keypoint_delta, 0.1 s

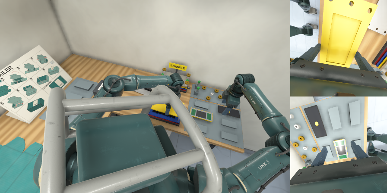R 463 658 467, 2 100 -1, -31 0 -95, 75. L 161 701 505, 0 100 1, 33 -1 95, 108. Base. Camera 1654, 2 77 63, 100 -2 0

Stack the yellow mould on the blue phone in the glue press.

R500500500 L500501500497501491505499506 B500500500
